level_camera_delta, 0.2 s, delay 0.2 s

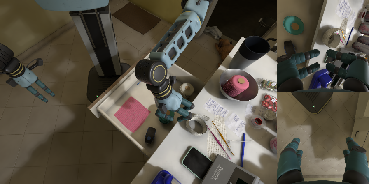R -448 575 304, 0 100 0, 76 0 -65, 112, tips 19 -66 131, 19 66 131, -19 66 131, -19 -66 131. L 135 512 150, 48 81 -34, 78 -57 -26, 13, tips 19 15 109, 19 -15 109, -19 -15 109, -19 15 109. Camera 726, -1 90 44, 100 1 0

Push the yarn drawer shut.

R500500500t500500500i500500500m500500501r500500500 L397503551526543476499i500500500m500501500r500500500
